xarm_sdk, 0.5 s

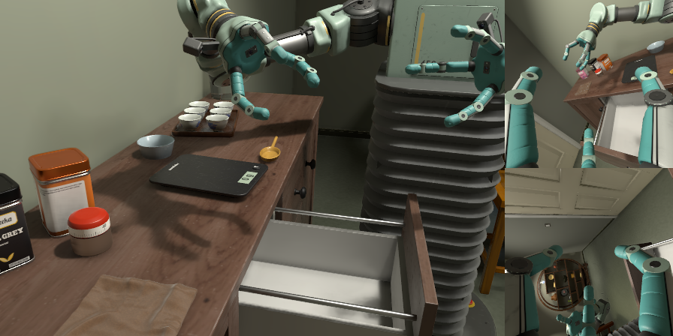R 627 -259 1082, 53 76 -38, -58 -1 -81, 88, tips 0 -52 147, 45 26 147, -45 26 147. L 429 -40 1073, 52 -85 -7, -85 -52 -6, 142, tips 0 82 147, 71 -41 147, -71 -41 147. Camera 1231 -101 1211, -87 -30 -39, -32 95 0
right.set_servo_cartesian([627.3, -258.5, 1082.1, -115.1, 25.9, -46.3])
right.set_gripper_position(526)
right.move_thumb(0.0, -52.1, 146.8)
right.move_index(45.0, 25.9, 146.8)
right.move_middle(-45.0, 25.9, 146.8)
left.set_servo_cartesian([428.8, -39.5, 1073.3, -139.4, -84.5, -99.1])
left.set_gripper_position(850)
left.move_thumb(0.0, 82.0, 146.6)
left.move_index(71.1, -41.0, 146.5)
left.move_middle(-71.1, -41.1, 146.5)

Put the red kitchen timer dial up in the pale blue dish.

right.set_servo_cartesian([646.5, -252.3, 1071.8, -151.2, 9.7, -72.6])
right.set_gripper_position(530)
right.move_thumb(0.0, -52.3, 146.7)
right.move_index(45.5, 26.1, 146.8)
right.move_middle(-45.5, 26.1, 146.8)
left.set_servo_cartesian([428.5, -39.6, 1073.6, -138.5, -84.5, -100.0])
